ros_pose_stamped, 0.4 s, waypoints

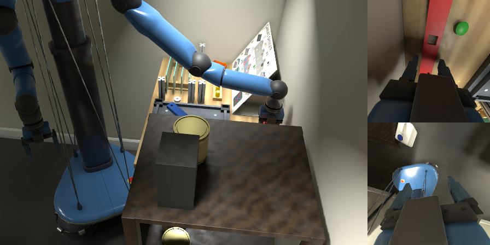R 233 -215 28, 14 0 -99, 0 -100 0, 94. L 479 669 29, 0 0 -100, -53 -85 0, 52. Base. Camera 1264 -96 1043, -66 31 -69, 41 91 2
right_pose: {position: {x: 0.2330, y: -0.2149, z: 0.0285}, orientation: {x: 0.997, y: 0.002, z: 0.072, w: 0.000}}
right_gripper: {position: 0.0940}
left_pose: {position: {x: 0.4790, y: 0.6692, z: 0.0285}, orientation: {x: 0.962, y: -0.273, z: 0.000, w: 0.000}}
left_gripper: {position: 0.0521}
base: {forward: 0.0000, left: 0.0000, turn_left: 0.000}

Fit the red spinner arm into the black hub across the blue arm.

right_pose: {position: {x: 0.2330, y: -0.2147, z: 0.0282}, orientation: {x: 0.997, y: 0.002, z: 0.072, w: 0.000}}
left_pose: {position: {x: 0.4795, y: 0.6708, z: 0.0133}, orientation: {x: 0.962, y: -0.273, z: 0.001, w: 0.000}}
base: {forward: 0.0000, left: -0.0001, turn_left: 0.000}
